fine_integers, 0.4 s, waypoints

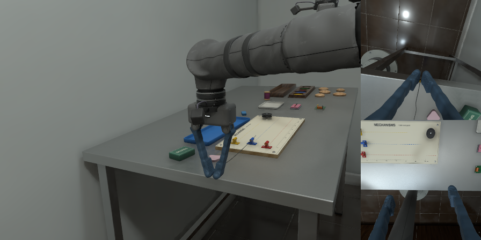R 400 -115 1118, 0 0 -100, 19 -98 0, 124. L 545 430 892, 0 0 -100, 100 1 0, 4. Camera 254 993 1181, 54 -81 -25, -84 -54 -6
39961,-11537,111779,-31265,-3032,-13,12400,54452,43003,89220,22042,22336,-41,382

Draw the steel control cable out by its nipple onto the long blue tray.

39961,-11536,111780,-31274,-3033,-7,12400,54333,49872,89229,22122,22257,45,0
